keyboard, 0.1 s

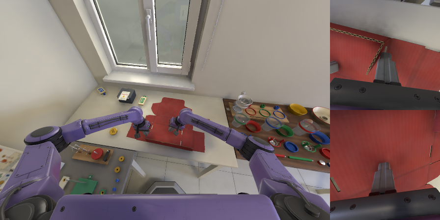R 39 709 384, -40 91 8, -90 -41 15, 0. L -121 680 334, 20 98 -7, -96 21 18, 0. Base. Head 0 52. Camera 725, 0 78 62, 100 0 0

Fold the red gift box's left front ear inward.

L> d9 f2 s8 k1 j1
